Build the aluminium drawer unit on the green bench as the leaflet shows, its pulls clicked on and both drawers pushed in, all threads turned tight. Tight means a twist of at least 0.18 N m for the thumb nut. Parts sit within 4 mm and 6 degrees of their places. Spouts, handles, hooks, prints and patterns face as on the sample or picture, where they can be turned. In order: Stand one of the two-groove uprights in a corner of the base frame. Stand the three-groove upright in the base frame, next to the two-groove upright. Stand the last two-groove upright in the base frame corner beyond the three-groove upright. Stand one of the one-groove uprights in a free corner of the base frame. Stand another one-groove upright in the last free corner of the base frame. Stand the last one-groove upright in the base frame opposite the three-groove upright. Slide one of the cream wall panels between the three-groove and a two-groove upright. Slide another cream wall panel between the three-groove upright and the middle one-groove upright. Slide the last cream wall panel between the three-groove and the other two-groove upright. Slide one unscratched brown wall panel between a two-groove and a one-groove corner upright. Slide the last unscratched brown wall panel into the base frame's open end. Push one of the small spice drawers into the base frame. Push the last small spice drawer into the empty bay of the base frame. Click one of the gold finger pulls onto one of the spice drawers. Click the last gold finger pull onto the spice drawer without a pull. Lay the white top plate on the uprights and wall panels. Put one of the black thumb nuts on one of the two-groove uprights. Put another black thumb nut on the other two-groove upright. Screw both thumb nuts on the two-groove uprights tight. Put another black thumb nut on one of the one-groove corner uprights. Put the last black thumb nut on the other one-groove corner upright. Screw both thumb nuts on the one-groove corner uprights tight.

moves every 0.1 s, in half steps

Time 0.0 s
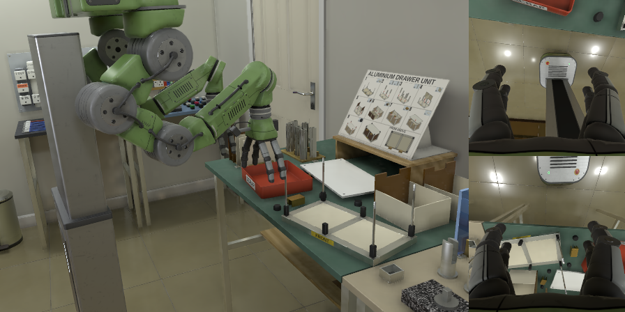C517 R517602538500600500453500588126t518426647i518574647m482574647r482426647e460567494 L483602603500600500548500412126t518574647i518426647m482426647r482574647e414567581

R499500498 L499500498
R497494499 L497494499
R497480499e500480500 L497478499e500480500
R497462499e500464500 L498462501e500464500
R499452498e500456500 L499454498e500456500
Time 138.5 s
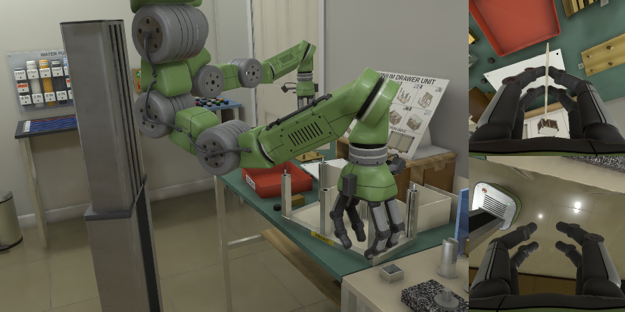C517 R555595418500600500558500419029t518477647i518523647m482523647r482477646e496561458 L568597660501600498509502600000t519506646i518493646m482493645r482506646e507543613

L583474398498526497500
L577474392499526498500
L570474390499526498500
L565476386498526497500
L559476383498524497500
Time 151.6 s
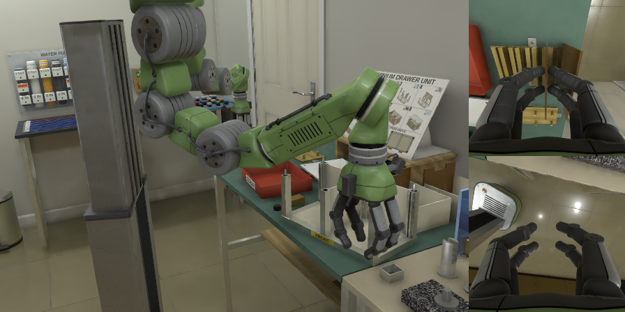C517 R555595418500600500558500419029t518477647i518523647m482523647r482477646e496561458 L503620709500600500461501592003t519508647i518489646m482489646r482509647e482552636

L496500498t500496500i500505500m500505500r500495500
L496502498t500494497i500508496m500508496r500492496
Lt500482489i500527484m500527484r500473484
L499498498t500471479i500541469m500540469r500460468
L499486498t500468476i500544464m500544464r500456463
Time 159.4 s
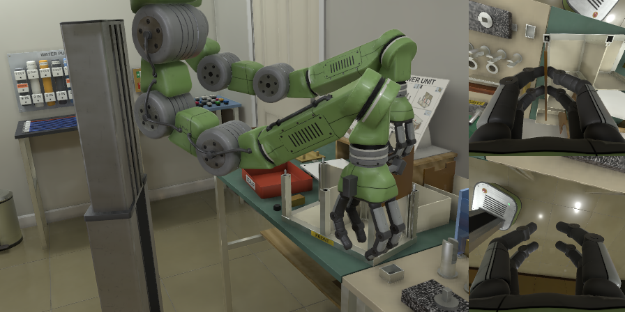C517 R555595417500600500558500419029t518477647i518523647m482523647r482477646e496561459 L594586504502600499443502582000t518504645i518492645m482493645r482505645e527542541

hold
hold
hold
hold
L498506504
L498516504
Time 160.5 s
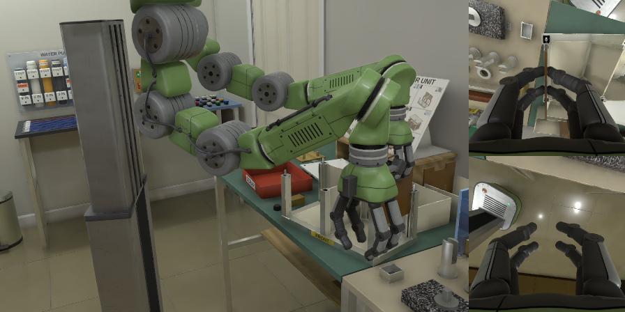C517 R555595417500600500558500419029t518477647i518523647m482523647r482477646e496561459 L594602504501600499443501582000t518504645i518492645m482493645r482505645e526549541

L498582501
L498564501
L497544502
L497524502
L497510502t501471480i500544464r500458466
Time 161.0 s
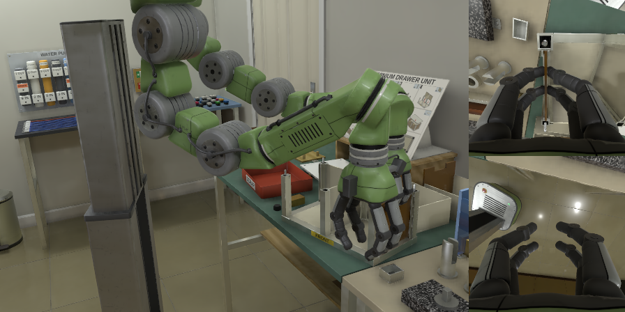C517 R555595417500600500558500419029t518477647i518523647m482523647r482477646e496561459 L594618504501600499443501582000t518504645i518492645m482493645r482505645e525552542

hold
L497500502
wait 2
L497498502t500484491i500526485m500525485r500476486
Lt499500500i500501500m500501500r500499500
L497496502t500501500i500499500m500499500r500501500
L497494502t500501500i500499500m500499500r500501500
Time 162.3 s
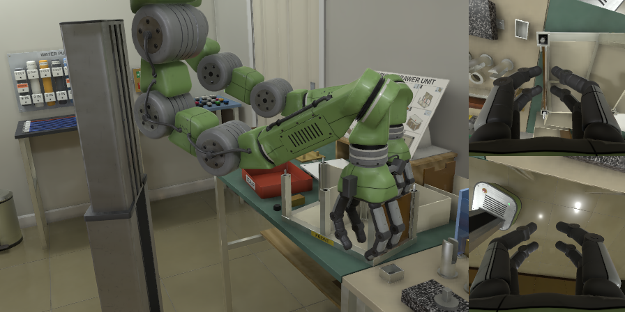C517 R555595417500600500558500419029t518477647i518523647m482523647r482477646e496561459 L594610505502600499444502583016t519515646i518483646m482484646r482515646e525552543

L484472562501508502500t500503501
L478482592501512502500
L472488613500514500500
L468492628500514500500
L467492633501516502500
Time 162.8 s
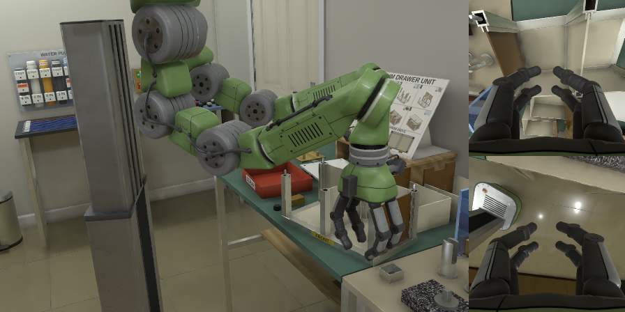C517 R555595417500600500558500419029t518477647i518523647m482523647r482477646e496561459 L588606531502600498453503588018t519517647i518483646m482483646r482516646e517562555

L468492635502518503500
L468492635502518503500
L468492635503516501500
L468492635503516501500
L466494636501516502500
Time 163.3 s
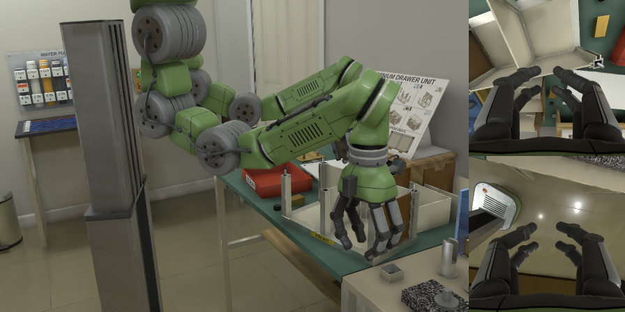C517 R555595417500600500558500419029t518477647i518523647m482523647r482477646e496561458 L580604565502600499467502594018t519517647i518483646m482483646r482516646e507565571

L466496636501518502500
L468500635503518501500
L469506632503516501500
L471518618504514502500e483494536
L475530602502512503500
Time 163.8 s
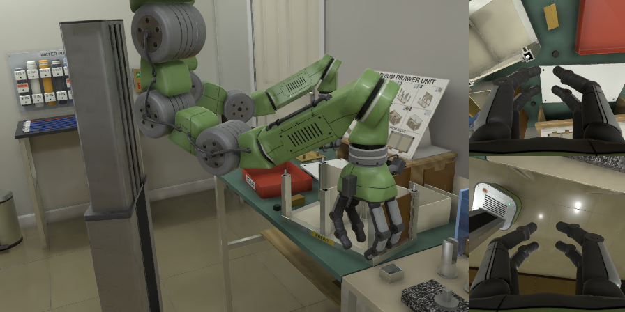C517 R555595417500600500558500419029t518477647i518523647m482523647r482477646e496561458 L573606597501600499481501598018t519517647i518483646m482483646r482516646e500565582

L481538576501510502500
L485538549502506499500
L492524524
hold
hold
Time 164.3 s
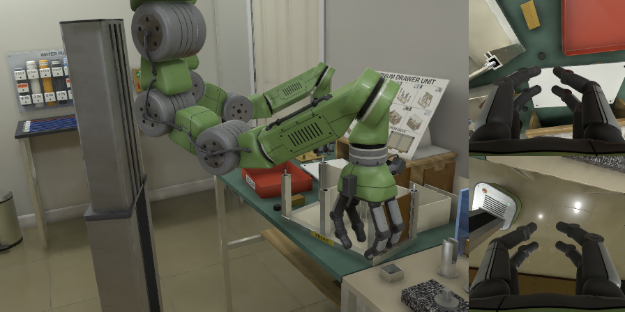C517 R555595417500600500558500419029t518477647i518523647m482523647r482477646e496561458 L571612606501600499484501599018t519517647i518483646m482483646r482516646e498567585

hold
hold
hold
L499500498
hold
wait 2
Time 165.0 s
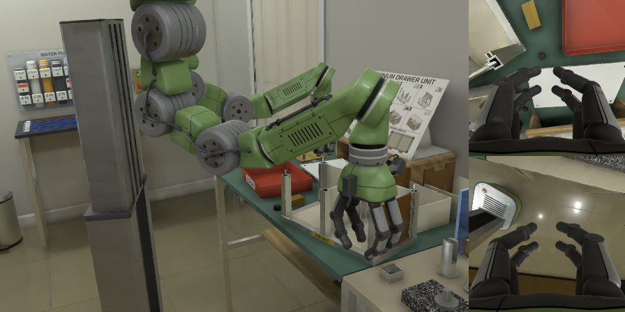C517 R555595417500600500558500419029t518477647i518523647m482523647r482477646e496561458 L571612606501600500484500599018t519517647i518483646m482483646r482516646e498567585

B501502504
B502507514
B504514530
B507521546
B509528559
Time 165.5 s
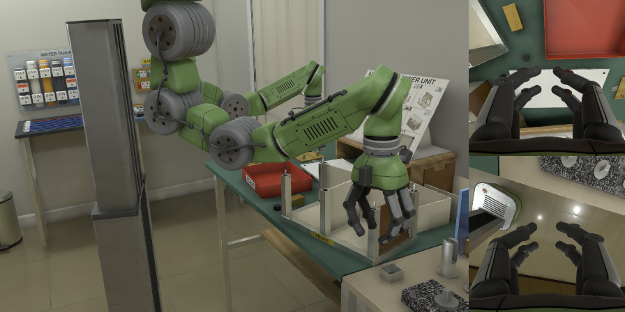C517 R567595434501600500566500425029t518477647i518523647m482523647r482477646e502561467 L564612623501600500474500597018t519517647i518483646m482483646r482516646e495567594

B510533568
B510535573
L496498501 B510535574
B509534571
B508531564
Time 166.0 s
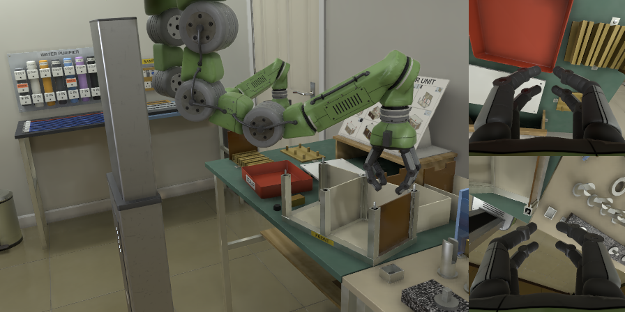C517 R587595482500600500582500442029t518477647i518523647m482523647r482477646e518561501 L541613666501600500453500588018t519517647i518483646m482483646r482516646e479567621

B507526554
B506519541
B504511526
hold
hold
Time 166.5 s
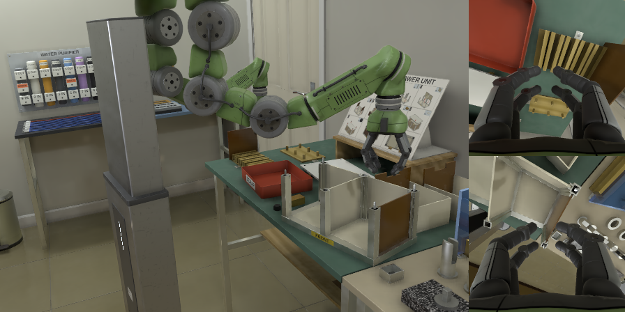C517 R593595510500600499588499453029t518477647i518523647m482523647r482477646e522561519 L524613685501600500442501581018t519517647i518483646m482483646r482516646e468567634

hold
hold
hold
hold
hold
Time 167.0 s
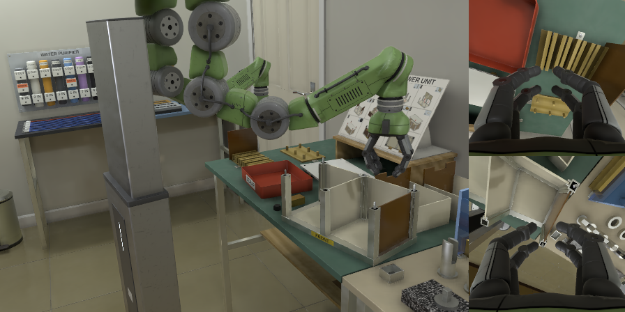C517 R594595508500600500588500453029t518477647i518523647m482523647r482477646e522561519 L524612684501600500442500581018t519517647i518483646m482483646r482516646e468567633

hold
hold
hold
L490498509500502500500
L478498525500504500500
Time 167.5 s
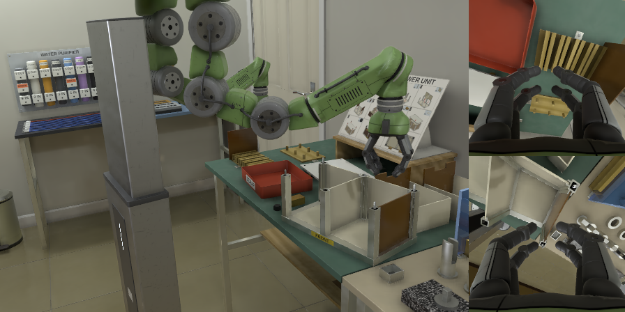C517 R594595508500600500588500453029t518477647i518523647m482523647r482477646e522561519 L523612686501600500443500582018t519517647i518483646m482483646r482516646e468567634

L460496548500508500500
L443496570500512500500
L428494590500516500500
L420496600500518500500
L423496598503518501500
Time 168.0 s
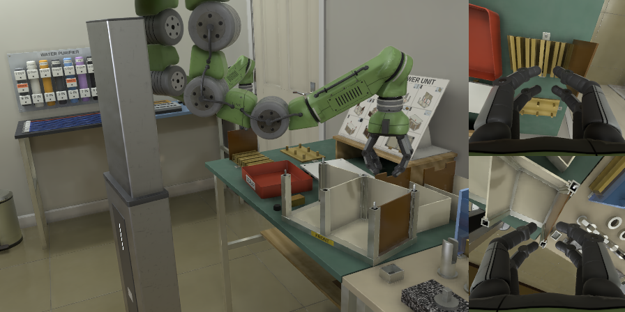C517 R594595508500600500588500453029t518477647i518523647m482523647r482477646e522561519 L507611706501600499453501589018t519517647i518483646m482483646r482516646e465564642

L430500586503516501500
L448502562501512502500
L463504542501508502500
L482502520
L493500504
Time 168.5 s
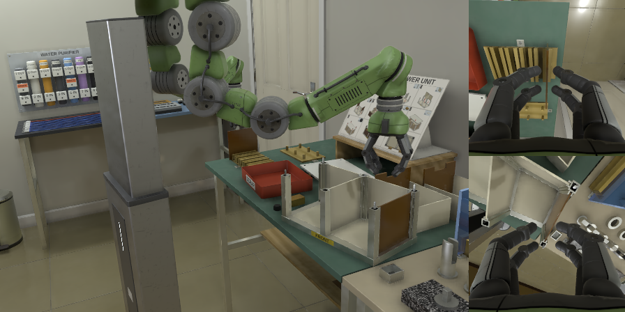C517 R593595509500600500588500453029t518477647i518523647m482523647r482477646e522561519 L497612719500600500461500592018t519517647i518483646m482483646r482516646e463562651

L499498498
hold
hold
L500502500
L503506501
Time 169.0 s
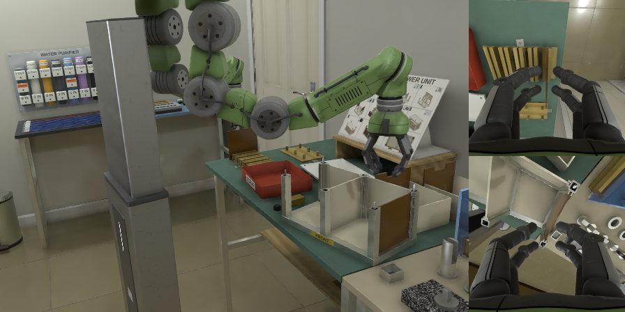C517 R593595508500600500588500453029t518477647i518523647m482523647r482477646e522561519 L498613719500600500461500592018t519517647i518483646m482483646r482516646e463562651

L503514501
L502520499
L502524499
L502524499t500497500i500502500m500502500r500498500
L499518498t500495500i500504500m500504500r500495500
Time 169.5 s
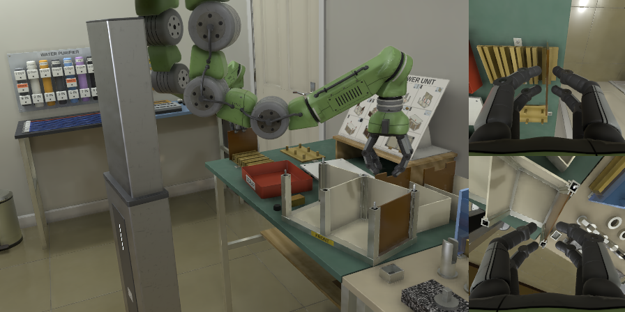C517 R594595508500600500588500453029t518477647i518523647m482523647r482477646e522561519 L499618719500600500461500592017t519516647i518483646m482483646r482516646e464563651

L499512498t500495500i500504500m500504500
L497506499t500495500i500504500m500504500r500495500
Lt500495500i500504500m500504500r500495500
L499502498t500495500i500504500m500504500r500495500
L499502498t500495500i500504500m500505500r500495500
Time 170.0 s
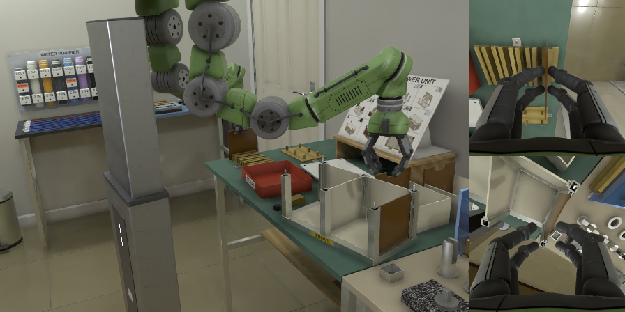C517 R593595508500600500588500453029t518477647i518523647m482523647r482477646e522561519 L499620719500600500461500592002t519507647i518489646m482490647r482508647e463564651

Lt500498500i500505500m500505500r500495500
L497502499t500493497i500509496m500509496r500491496
L499502498t500480488i500527484m500527484r500473483
L499498498t500469479i500541469m500541469r500459467
L499488498t500467476i500544464m500544464r500457463
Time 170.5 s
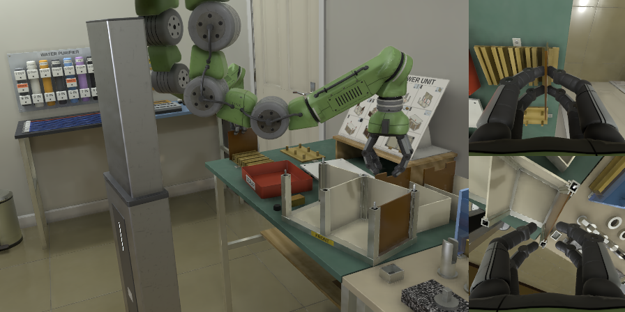C517 R594595508500600500588500453029t518477647i518523647m482523647r482477646e522561519 L499620719500600500461500592000t519505646i518492646m482492646r482505646e463564651

L497474499t500468477
L497460499m500543465
L499450498r500458465
L506454494500504500500
L517462486500510500500
